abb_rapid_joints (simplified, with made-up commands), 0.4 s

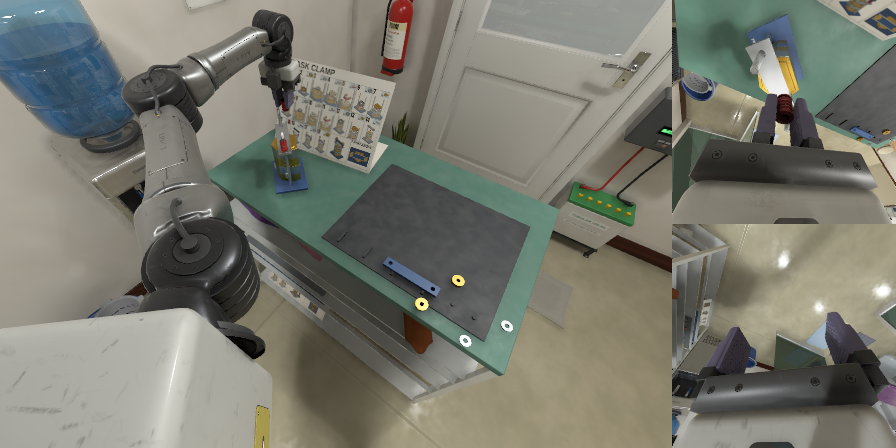R joints 100 62 -90 109 98 -97 47, 479 -336 298, 0 0 -100, 0 -100 0, 94. L joints 86 115 -80 68 -90 97 -161, 112 842 267, 0 -1 -100, 91 -42 1, 20. Torso joints 411. Base. Head 83 53. Camera 169 74 672, 7 60 -80, 99 -12 0
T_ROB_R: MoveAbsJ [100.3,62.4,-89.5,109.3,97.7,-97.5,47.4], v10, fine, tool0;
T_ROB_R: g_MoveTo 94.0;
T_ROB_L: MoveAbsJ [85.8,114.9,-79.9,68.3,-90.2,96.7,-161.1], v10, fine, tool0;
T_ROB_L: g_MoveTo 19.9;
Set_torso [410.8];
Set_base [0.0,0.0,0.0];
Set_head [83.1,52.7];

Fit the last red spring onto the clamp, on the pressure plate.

T_ROB_R: MoveAbsJ [100.4,62.4,-89.5,109.3,97.8,-97.6,47.4], v10, fine, tool0;
T_ROB_L: MoveAbsJ [84.9,111.8,-79.8,56.0,-91.7,95.6,-169.4], v150, fine, tool0;
T_ROB_L: g_MoveTo 0.0;
Set_head [83.0,52.7];
